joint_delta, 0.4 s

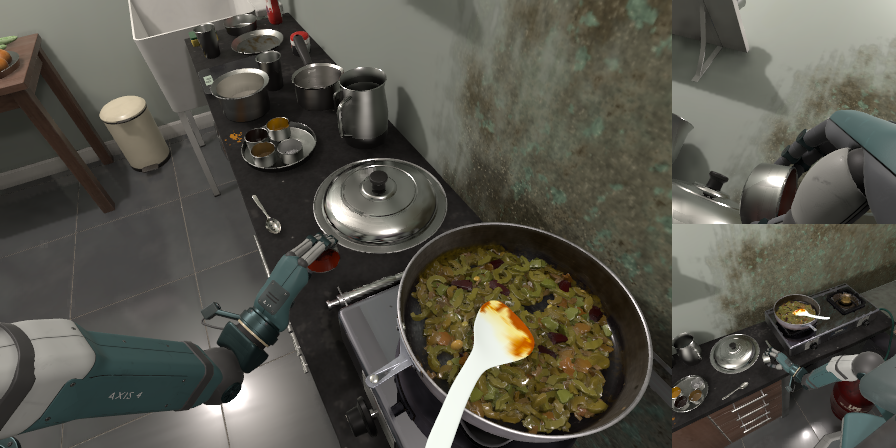R joints -70 36 119 -76 16, 257 619 72, 15 90 -42, 35 35 87, 50, tips 15 12 125, 21 77 126, 4 78 126. Torso joints 477. Camera 482 286 589, -32 58 -74, 92 38 -10

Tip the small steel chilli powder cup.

R506446502651607485t500521497i500486498m500492498
